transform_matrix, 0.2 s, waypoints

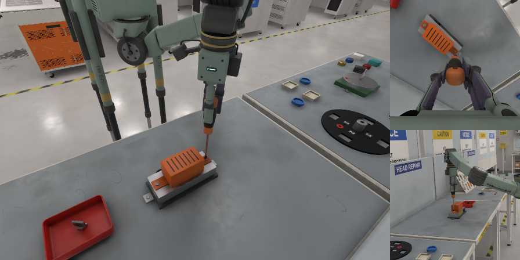R 714 -16 219, 0 0 -100, -65 76 0, 31. Base. Camera 1000 -266 499, -60 44 -67, 56 83 4
matrix: -0.756 -0.655 0.001 0.714 -0.655 0.756 0.000 -0.016 -0.001 -0.001 -1.000 0.219; gripper: 0.031
base: 0.000 0.000 0.000

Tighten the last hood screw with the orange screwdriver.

matrix: -0.987 -0.160 0.001 0.716 -0.160 0.987 -0.001 -0.014 -0.001 -0.001 -1.000 0.216; gripper: 0.000
